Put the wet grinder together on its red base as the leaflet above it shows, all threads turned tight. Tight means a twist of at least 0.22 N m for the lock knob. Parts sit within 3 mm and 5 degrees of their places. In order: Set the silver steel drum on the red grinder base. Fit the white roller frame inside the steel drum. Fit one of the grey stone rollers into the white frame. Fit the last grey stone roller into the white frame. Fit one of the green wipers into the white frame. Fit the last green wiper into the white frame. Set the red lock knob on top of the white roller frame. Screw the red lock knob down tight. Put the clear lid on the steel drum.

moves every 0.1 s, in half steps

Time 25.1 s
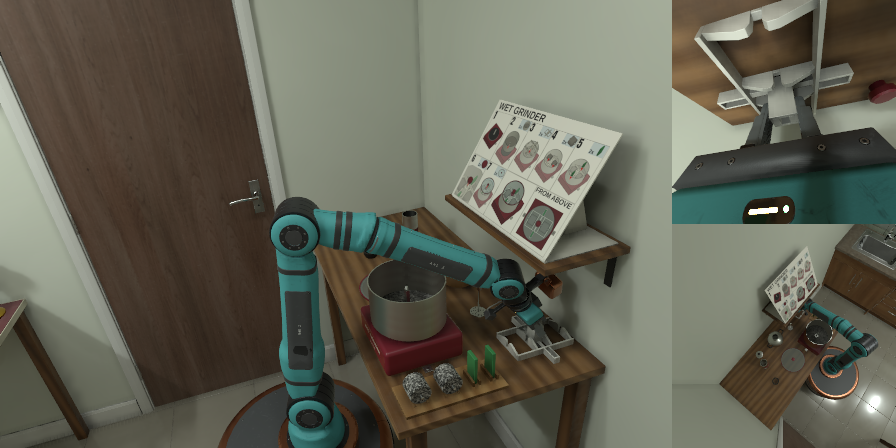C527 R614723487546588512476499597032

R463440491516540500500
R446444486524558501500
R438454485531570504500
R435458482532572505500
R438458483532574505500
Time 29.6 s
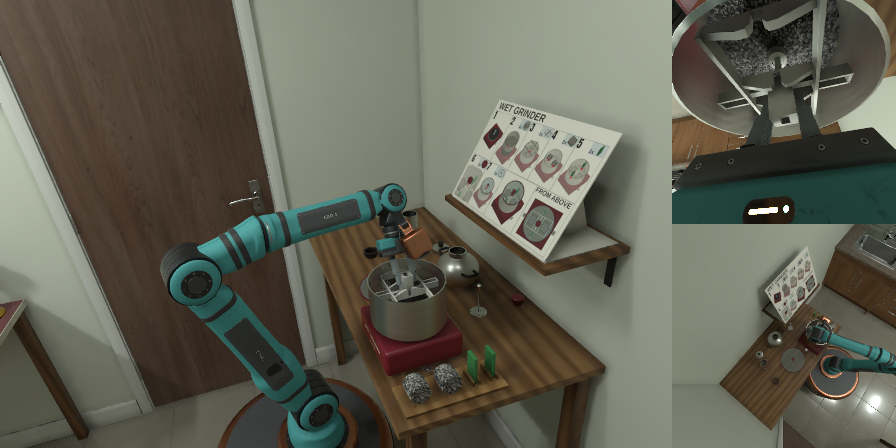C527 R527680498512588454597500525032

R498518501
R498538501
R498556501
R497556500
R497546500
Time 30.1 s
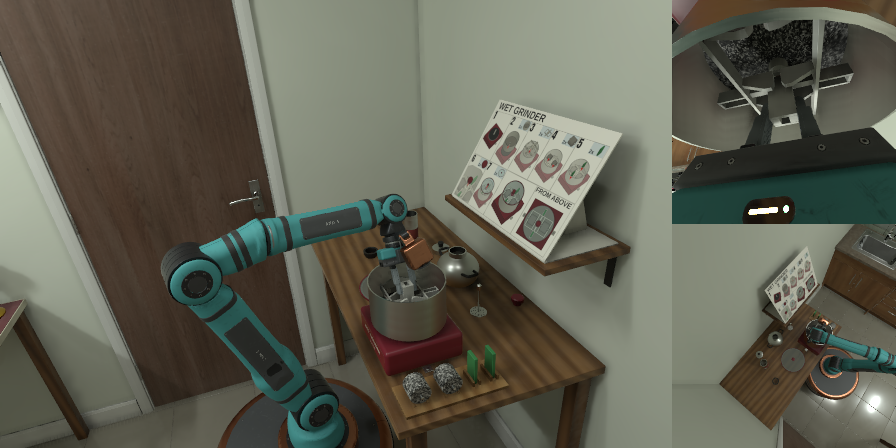C527 R527689498512588454597500525032

R497534500
R498518501
hold
hold
hold
R497500500500500500515
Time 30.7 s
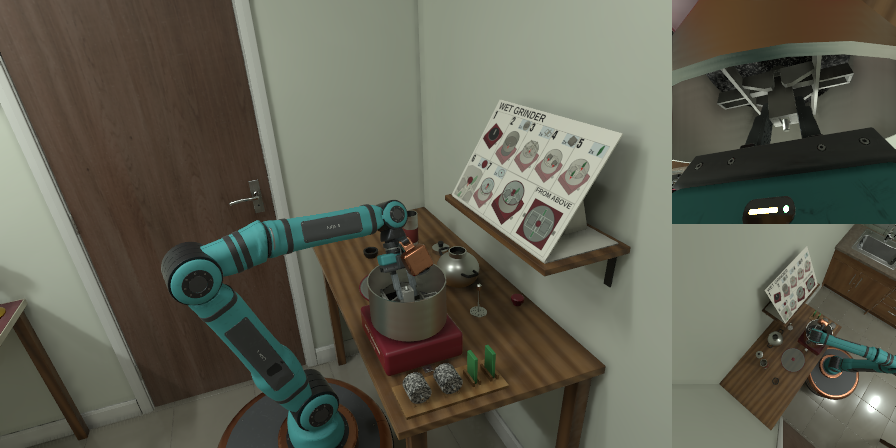C527 R527692498512588454597500525032

hold
hold
hold
R498484501
R498458501
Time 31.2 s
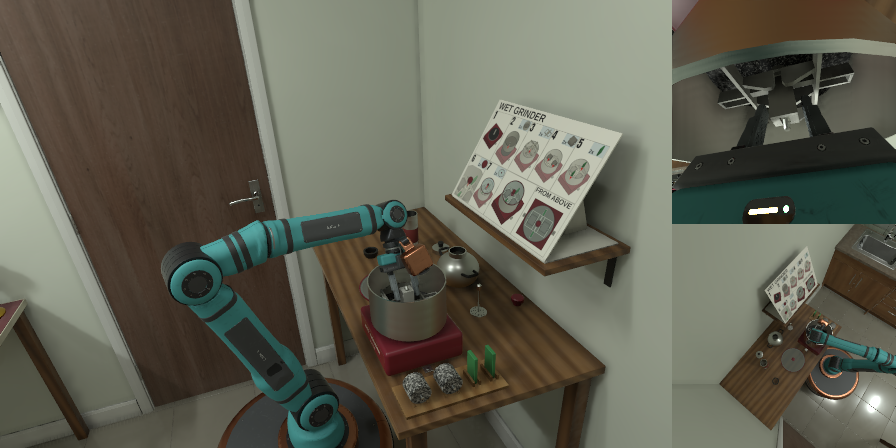C527 R527691498512588454597500525047

R498422501
R500388500
R500382480503502500500
R499402447507504499500
R500436416514506499500
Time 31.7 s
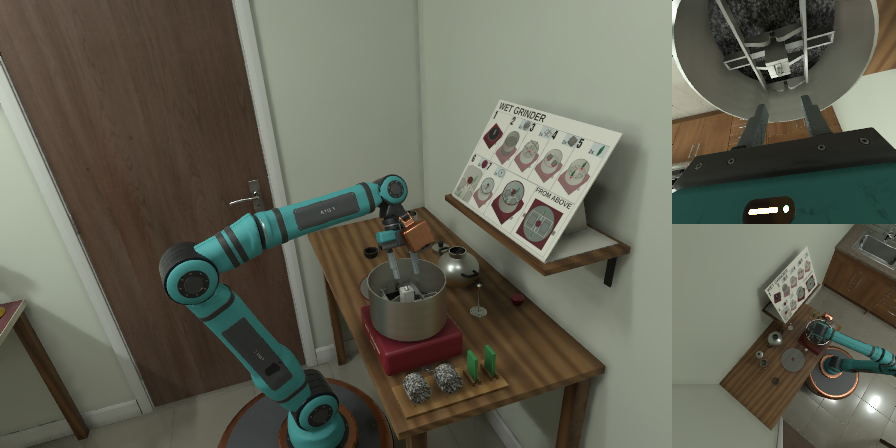C527 R527671493511589456597499524047

R499470402516506498500
R501494400516506498500
R500512403516506498525
R499526409517506499500
R498534410517504499500
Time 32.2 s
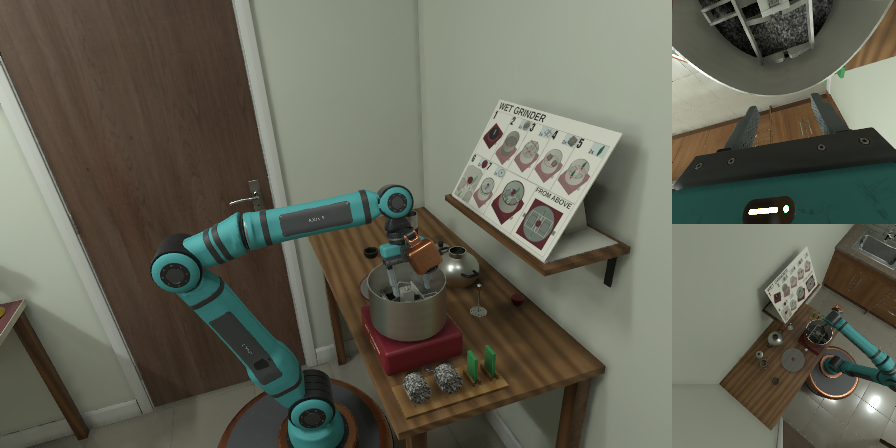C527 R527671472510594469598496519072

R496544414518502501500
R494560418520500502500
R491578423522496503500
R487598426525494503500
R483612430527490505500
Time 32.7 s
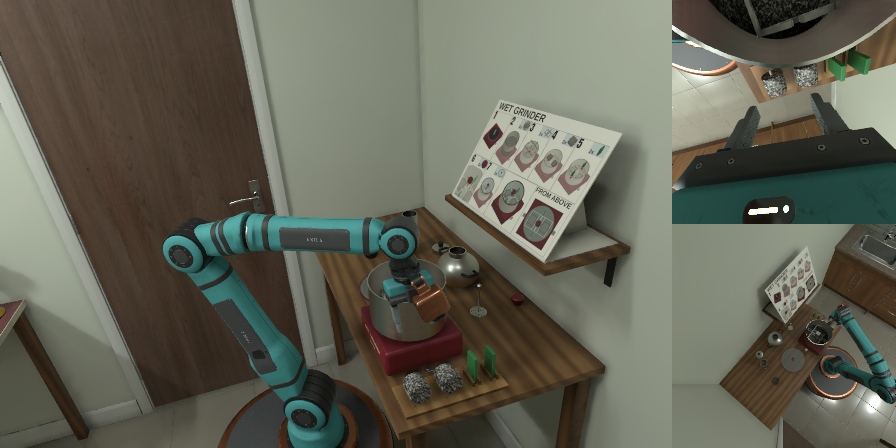C527 R525686456509599486598494520072

R482622435527490505500
R484622444524490504500
R488610459518494504500
R490584475511496501500
R493554488506498501500
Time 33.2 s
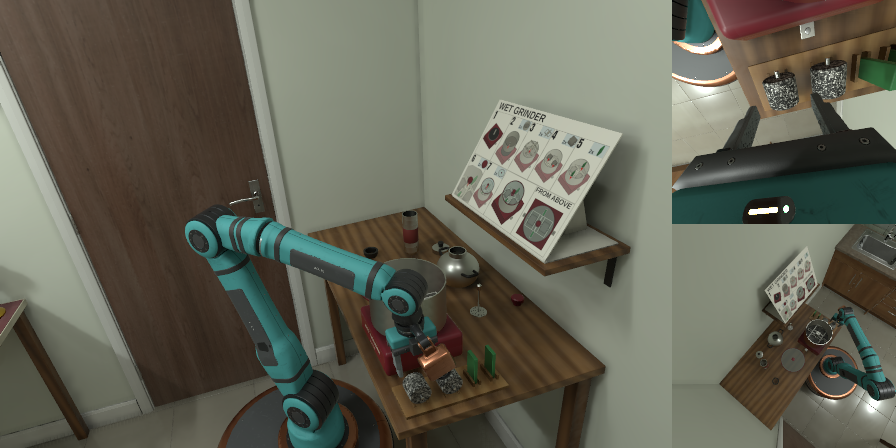C527 R523710446506600501597494525072

hold
R497508500
hold
hold
hold
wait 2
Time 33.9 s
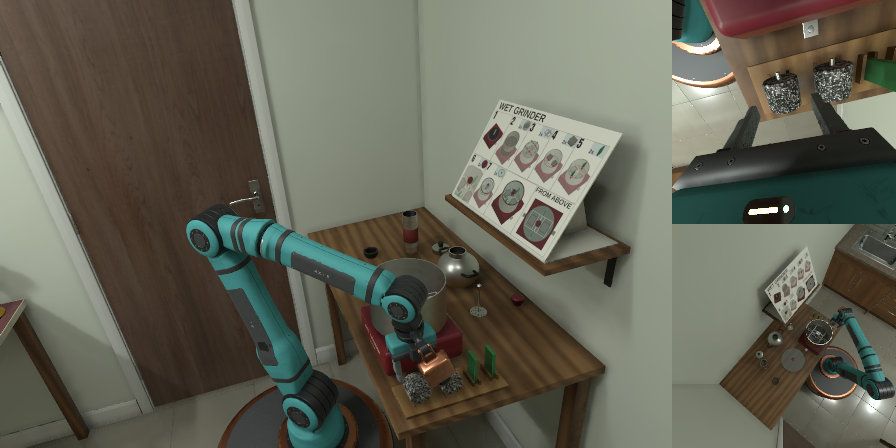C527 R523712446506600502597494525072

R499518498
R500538500
R500558500
R500560500500502500500
R497554500
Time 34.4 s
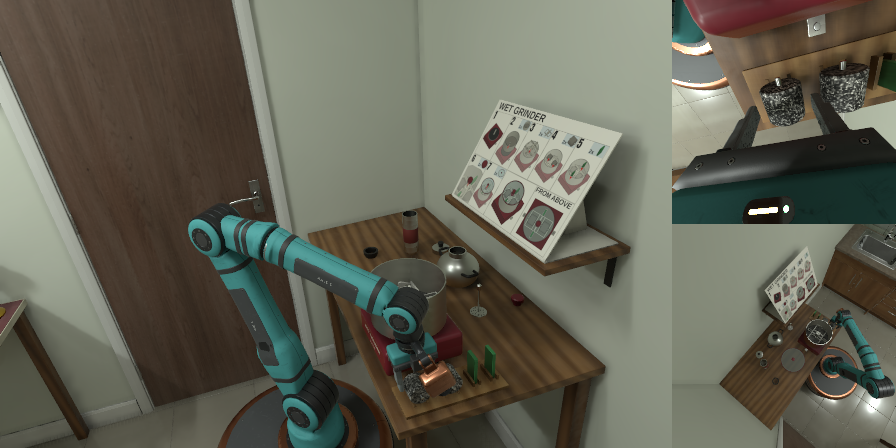C527 R523721446506600502597494524072

R499540498
R497522500
R500508500
R498500501
R498498501500500500460
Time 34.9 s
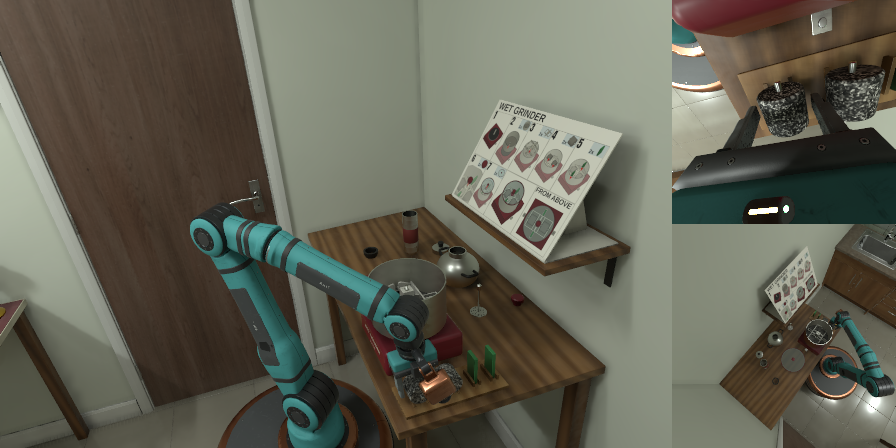C527 R523725446506600501597494524072

R498498501500500500460
R497498500500500500460
R497498500500500500490
R497498500500500500490
R498498501500500500490
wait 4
R499472498
R499442498500498500500
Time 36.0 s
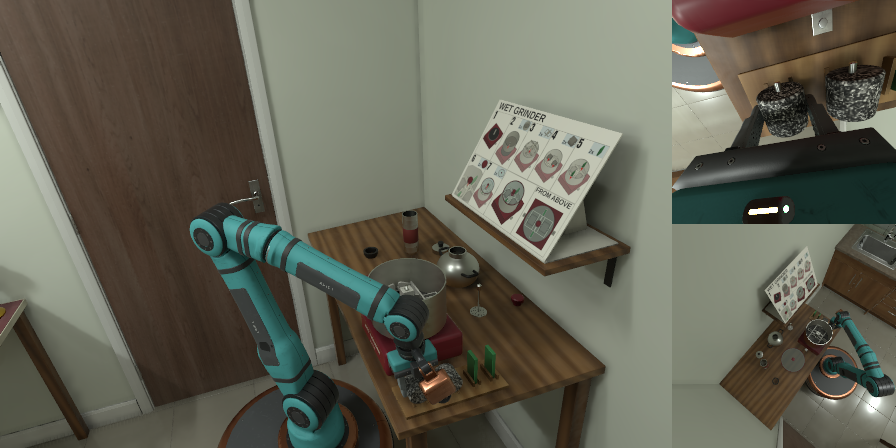C527 R523725446506600501597494524057

R499400498
R498372504501496502500
R501354514501496502500
R505350526502494503500
R508350539500496503500
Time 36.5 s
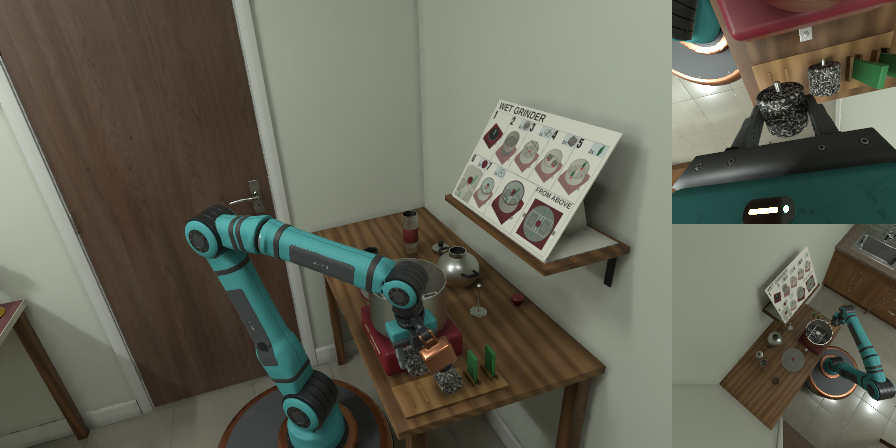C527 R523700447505600502596495527057

R511354550498496504500
R514360563498498504500
R514370576498500504500
R515396597498502504500
R516424614498504504500
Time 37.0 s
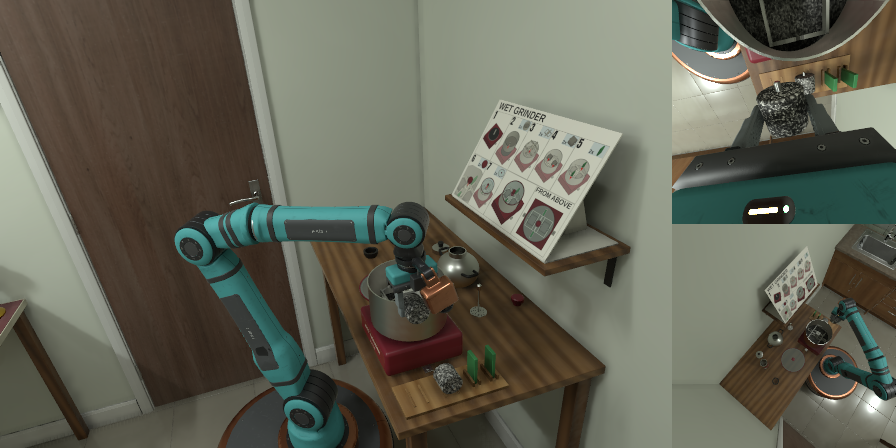C527 R526671461502600500596498527057

R515458626501504504500
R515484623502504503500
R511500601
R507504573503504500500
R504502540
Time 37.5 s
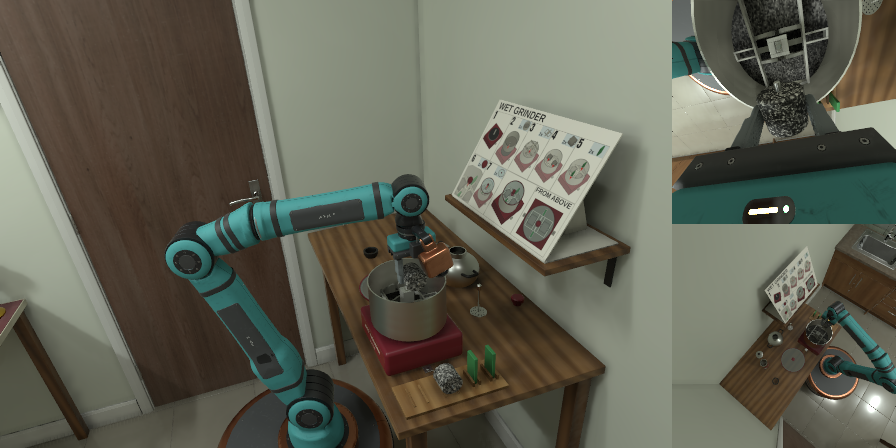C527 R529667484500600499597500525057

R500500520
R501498507500500500500
hold
hold
hold
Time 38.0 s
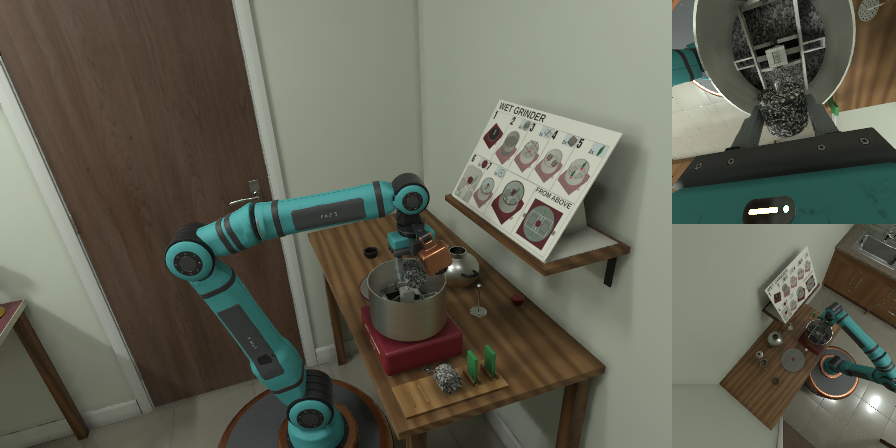C527 R530667486500600500597500524057

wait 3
R497522500
R497550500
R497586500
R499604498
R497608500
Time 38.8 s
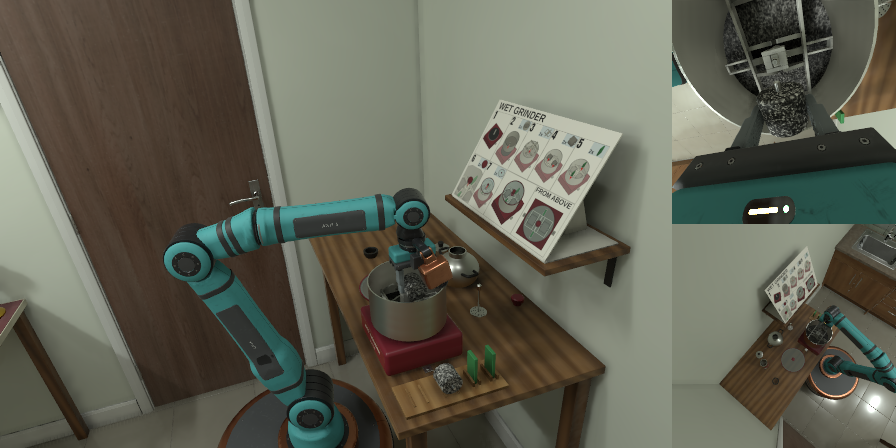C527 R530680486500600500597500524057

R497598500
R497578500
R497560500
R498546501
R498536501
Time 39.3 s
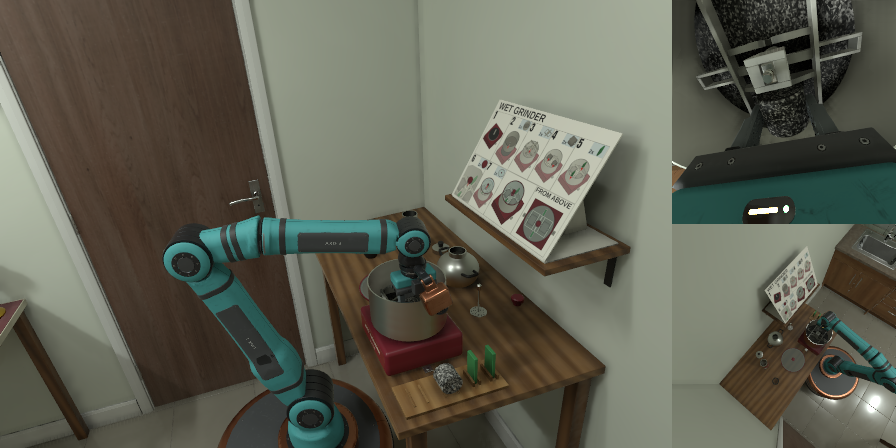C527 R529697486500600500597500524057

R498522501
hold
hold
hold
R499498498500498500510
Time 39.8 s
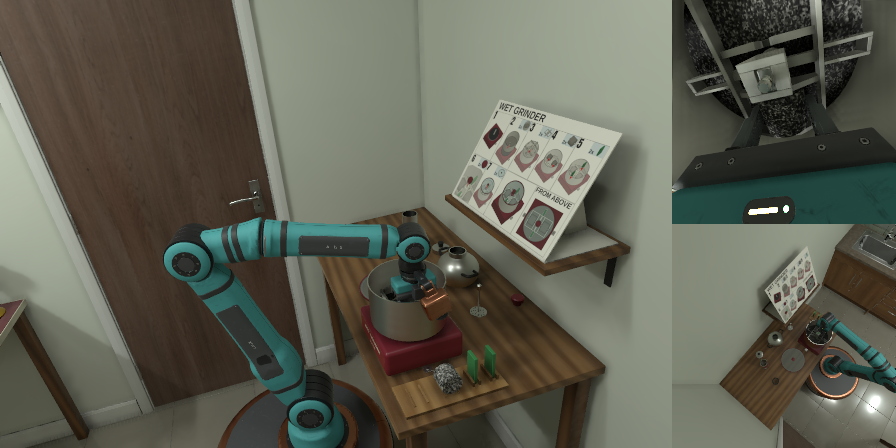C527 R530701486500600500597500524057

R499498498500498500507
hold
R498500501
R498486501
R498464501
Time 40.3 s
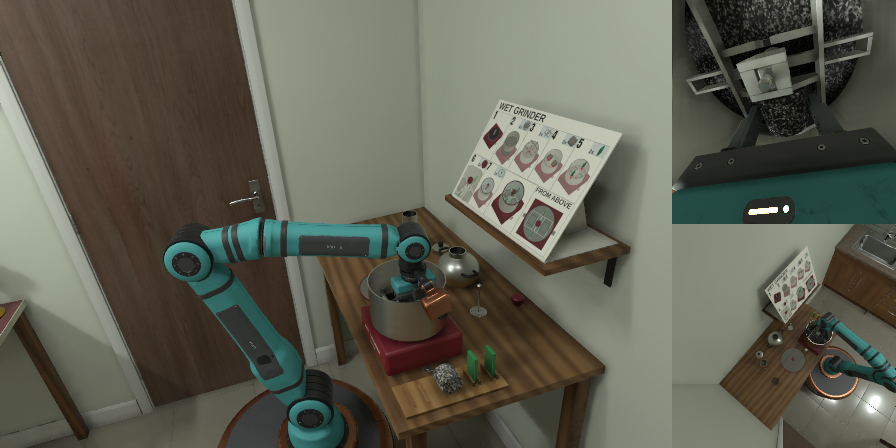C527 R530700486500600500597500525064

R498430501
R498400501
R499376498
R499366493
R506386469503500500500
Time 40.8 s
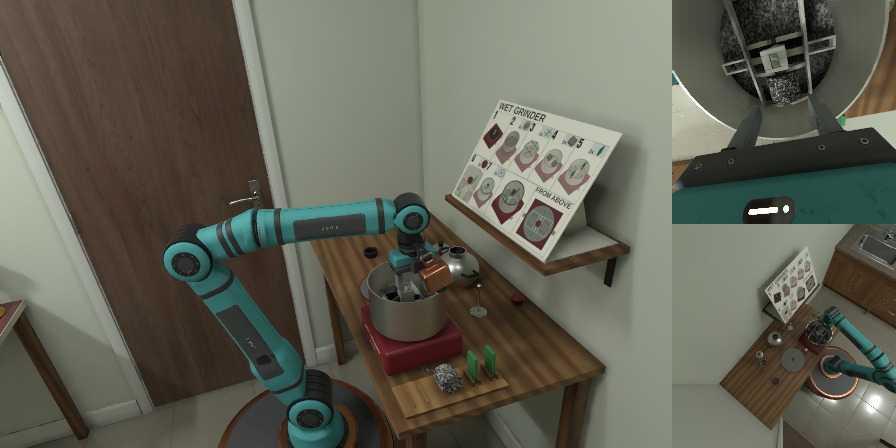C527 R530677486500600500597500525064

R521430433504496499500
R532484401507494499508
R536534388507494499500
R536570393509498498500
R532598408509500498500
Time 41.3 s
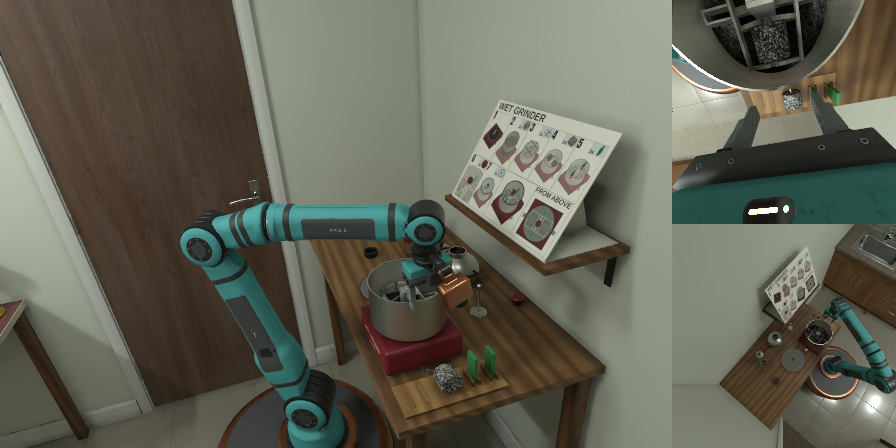C527 R536678466501600506596498528072

R529614424508502497500
R528624435508504497500
R525624445508504497500
R521618456506504498500
R514598466504504499500
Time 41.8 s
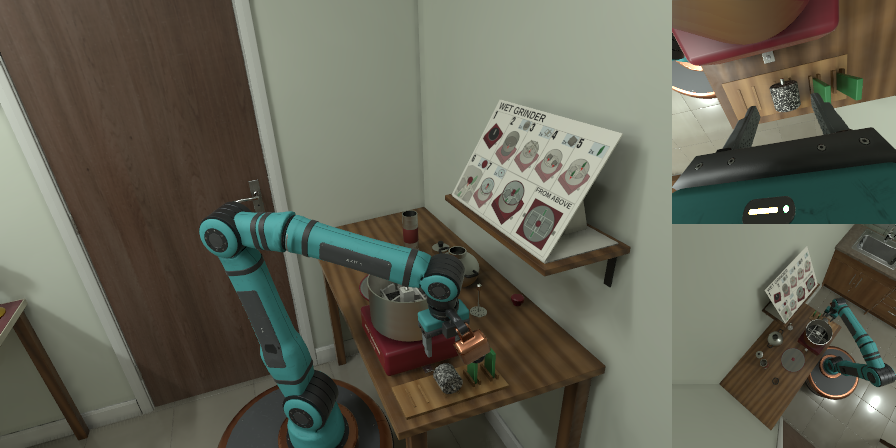C527 R542704453502599512597495525072

R508572478
R503544488502502499500
R501522494
hold
hold
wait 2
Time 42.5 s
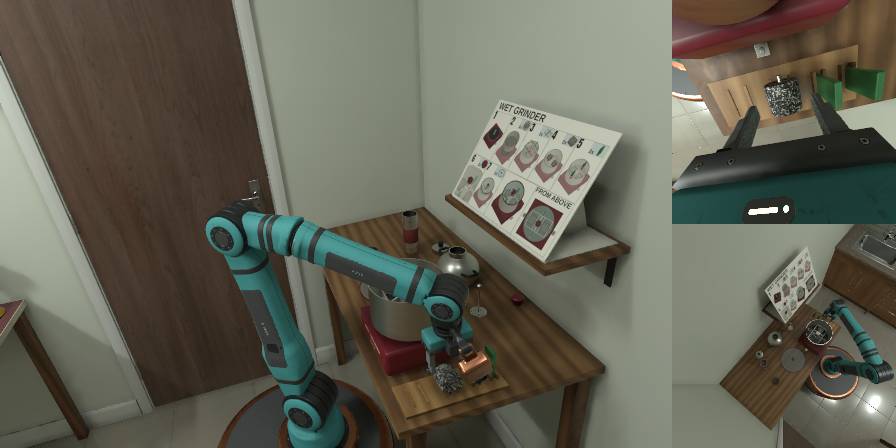C527 R543712451503599513597494524072

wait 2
R498518501
R500538503
R500558503
R500560500
R497552500
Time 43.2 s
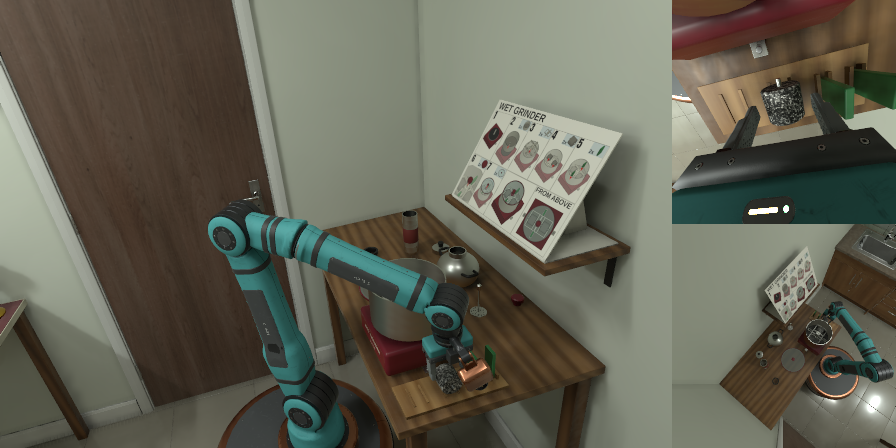C527 R544720451503599513597494524072

R497538500
R498522501
hold
hold
hold
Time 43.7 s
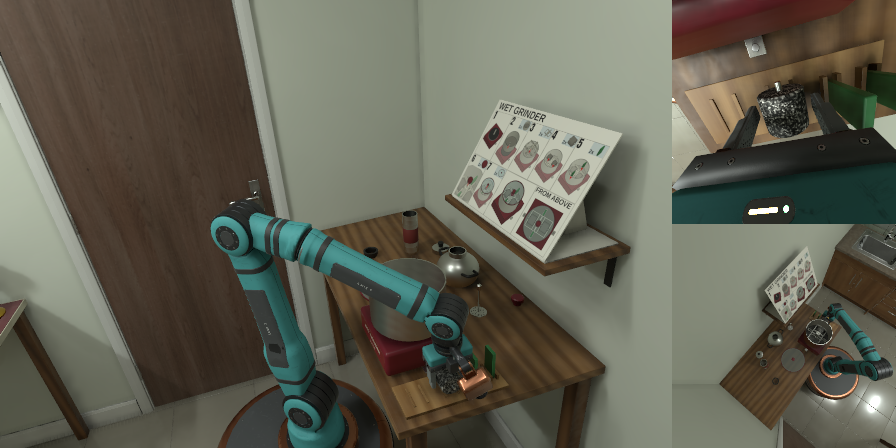C527 R543725451503599513597494524072

R497496500499500498460
R497498500499500498460
R497498500500500500460
R500498500500500500490
R500498500500500500490
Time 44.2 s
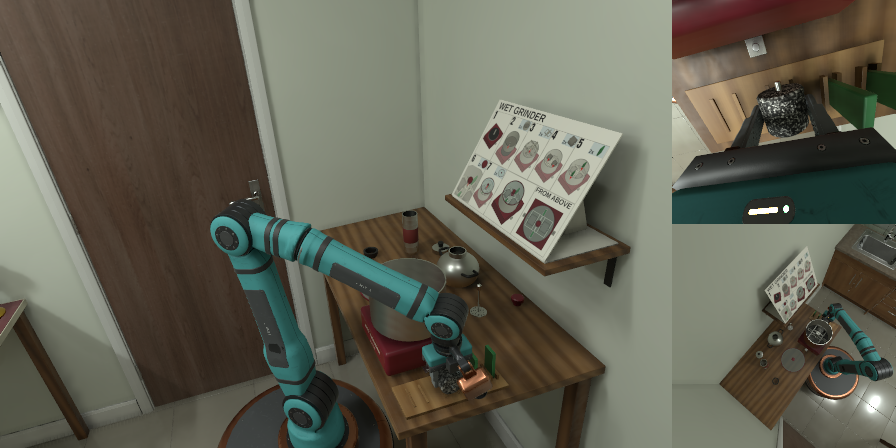C527 R543725451503599513597494524057

R500498500500500500490
hold
hold
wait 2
R498472501
R498444501
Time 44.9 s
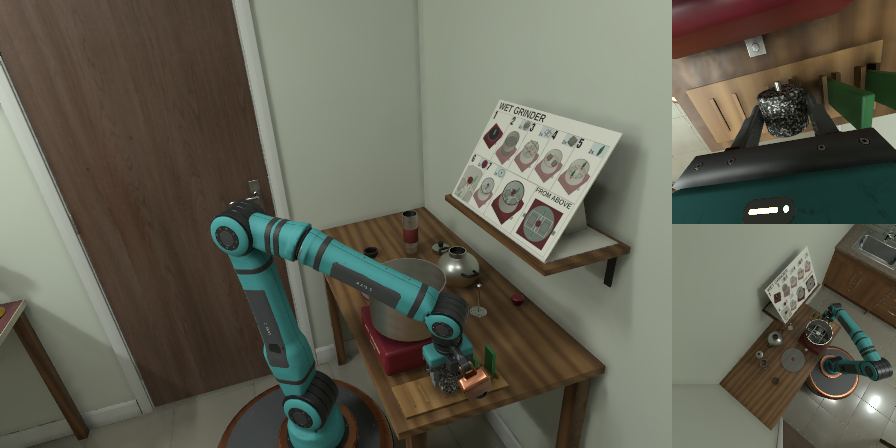C527 R544724451503599513597494524057

R500402503500502500500
R499374506
R498356514498504501500
R495350522
R492350532500502503500
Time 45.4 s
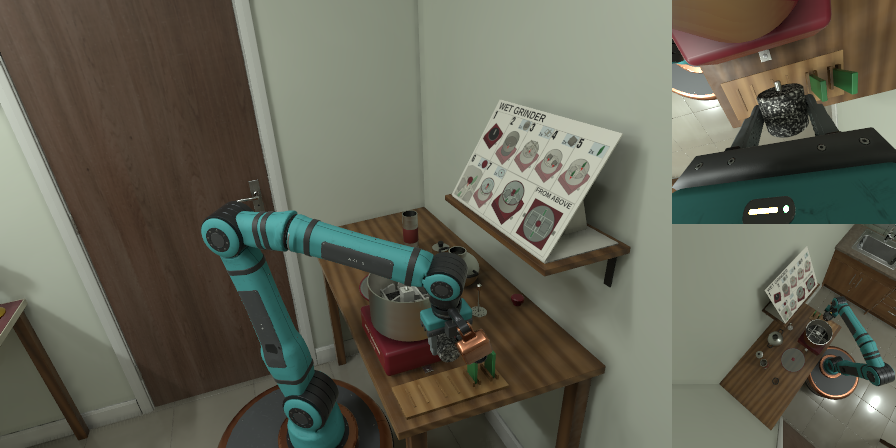C527 R543697454502599512597495522057

R490352539500502503500
R487356551
R479366564498500501500
R469392590500498503500
R458420612500498503500
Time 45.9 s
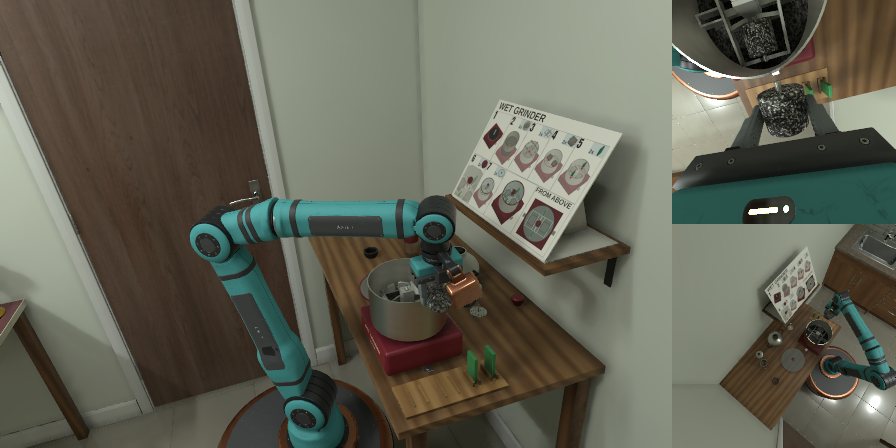C527 R539669467501599511597497522057

R450452631501498504500
R448474638
R448492640502498503500
R448502638502498503500
R450506631502498503500
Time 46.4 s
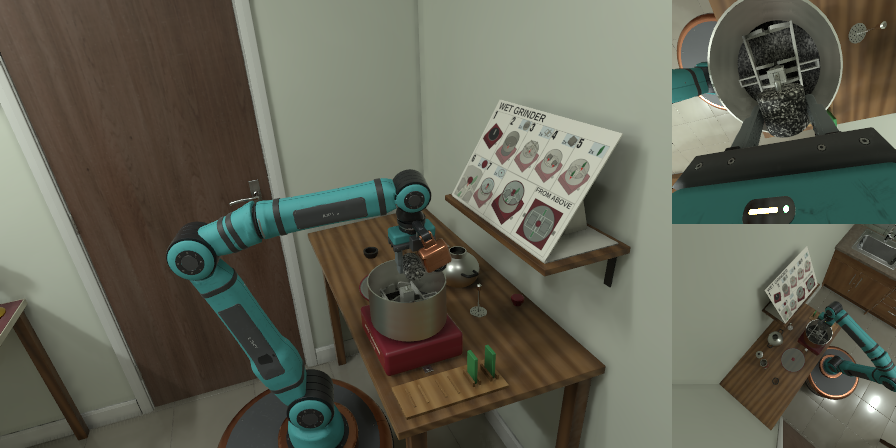C527 R529666496498599510597499523057

R454508620502498503500
R463508595
R474506567
R486504537
hold
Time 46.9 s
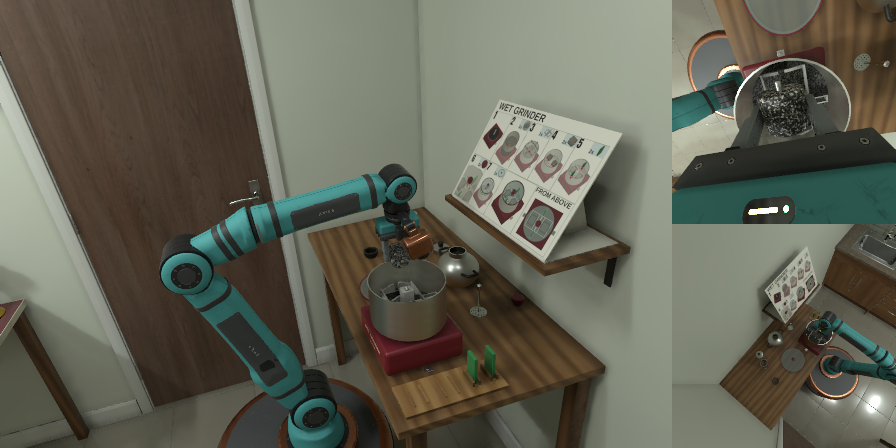C527 R523667512497599511597500524057

R498500507501500502500
R498498501
hold
hold
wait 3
R498522501
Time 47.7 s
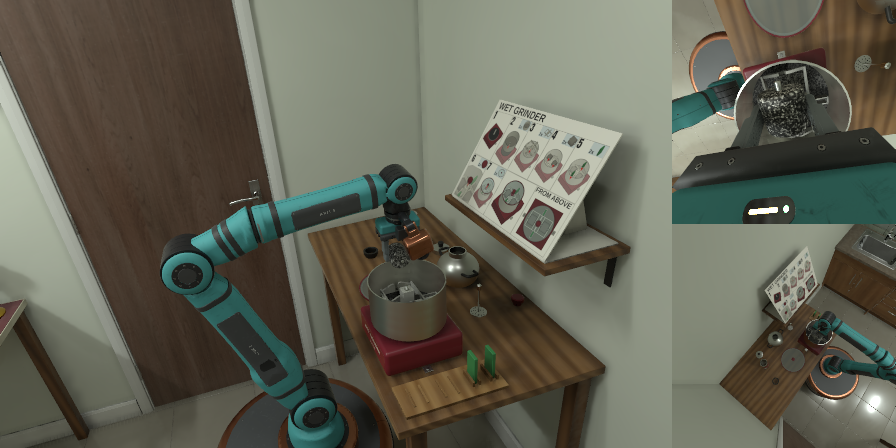C527 R523667512497599511597501524057

R498548501500498500500
R498584501
R497604500
R497608500
R497598500
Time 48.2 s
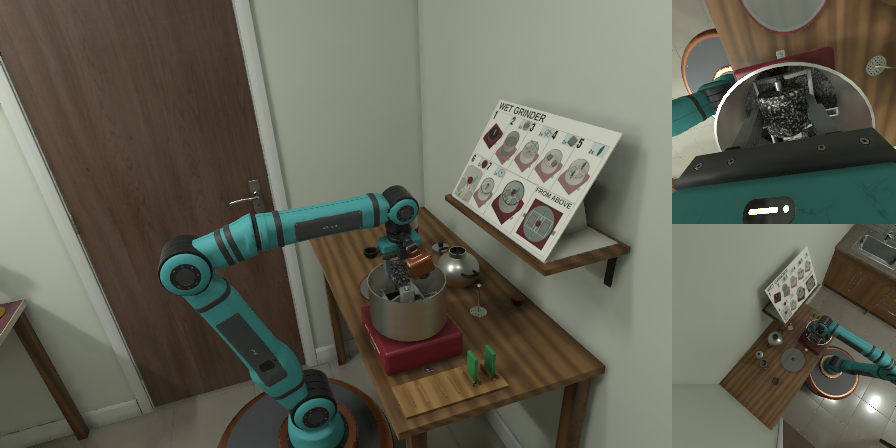C527 R523685512496599512597501525057

R497578500
R497560500
R499546498
R500536500
R500522500
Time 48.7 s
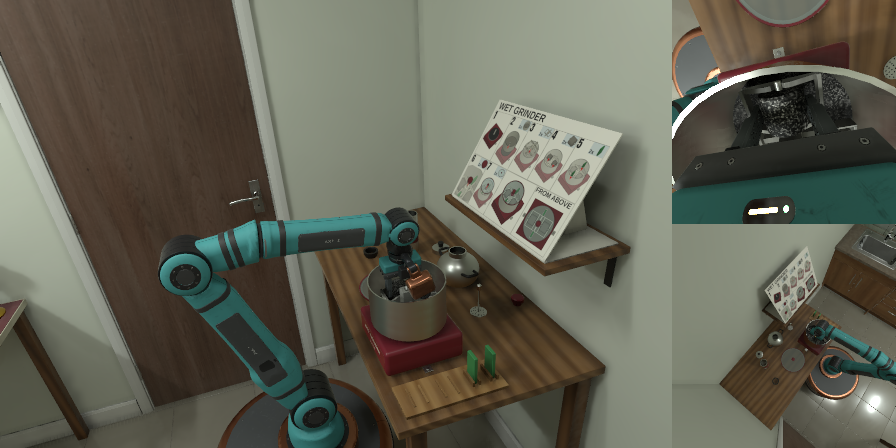C527 R523699512496599511597501525057

R498508501
hold
hold
hold
R497500500500500500510
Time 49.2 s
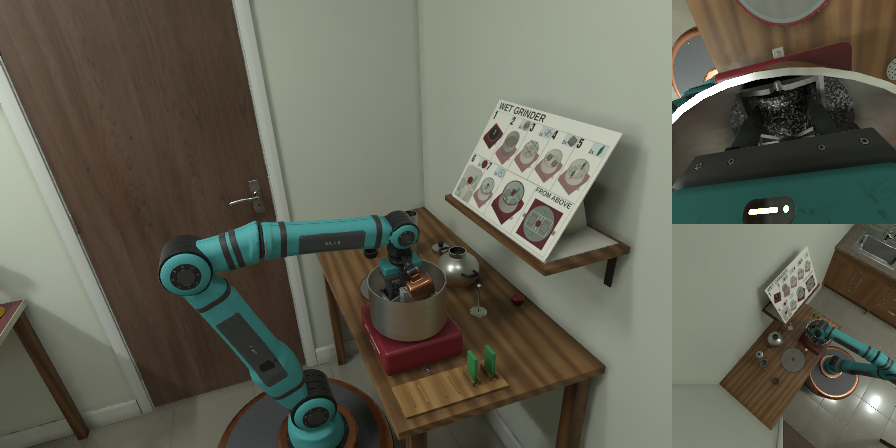C527 R523701512497599511597501525057

R497500500500500500507
hold
hold
R500494500
R500472500
R500442500
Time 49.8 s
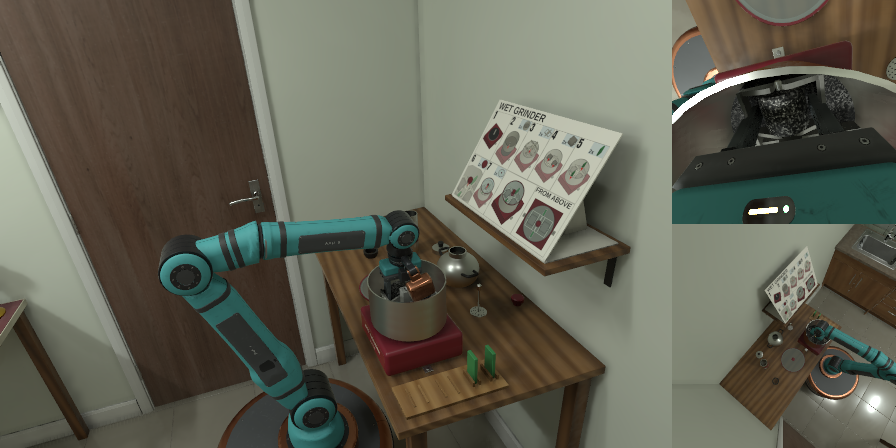C527 R523700512496599511597501525064

R498402501
R499374498
R506362488
R516368469499498498500
R538404432497494500500
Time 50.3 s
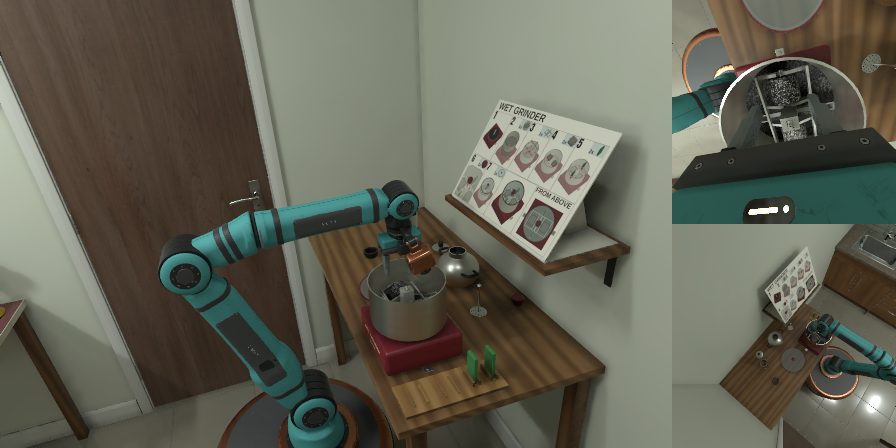C527 R524676510497599511597500525064

R558446399494490499464
R573486373494488499500
R579506364492486499500
R579520361490488497500
R577532365490490497500
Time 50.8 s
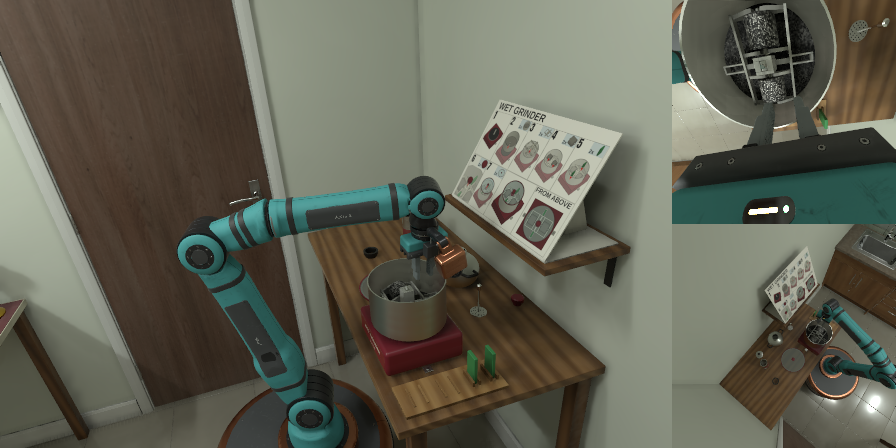C527 R538670486497600507594501533028

R576554374490496497500
R573574386492500496500
R567598401492506496500
R560614417492512496500
R552622436493514498500
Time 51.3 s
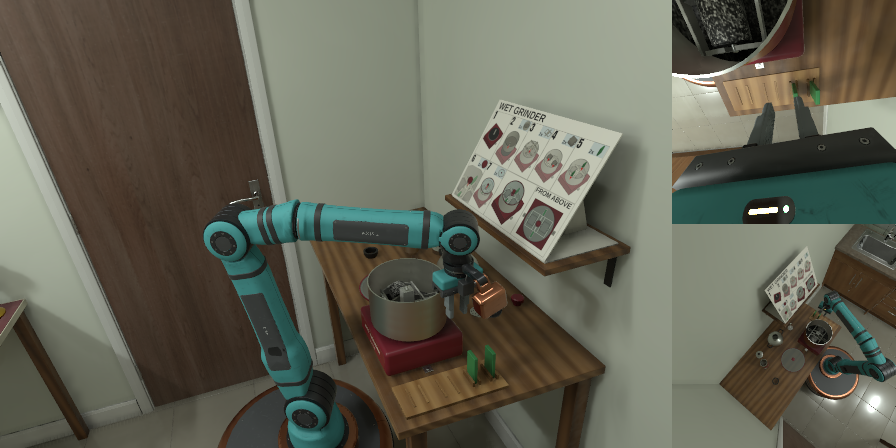C527 R554686463499600503595500532028

R542616449495512497500
R530594467496508498500
R517566479498506497500
R505536491
hold
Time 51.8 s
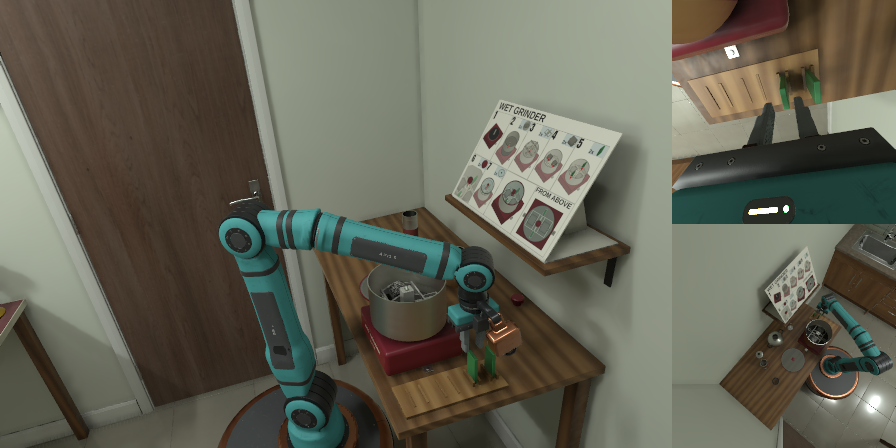C527 R560705455500600500597500526028

hold
hold
hold
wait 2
R500518500
R501536502500502500500
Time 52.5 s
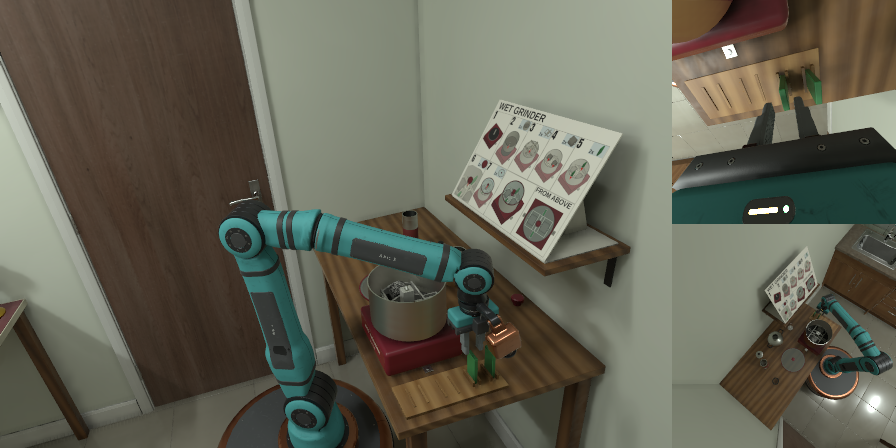C527 R560707455500600500597500525028

R501554502
R500558500
R497550500
R497538500
R498520501
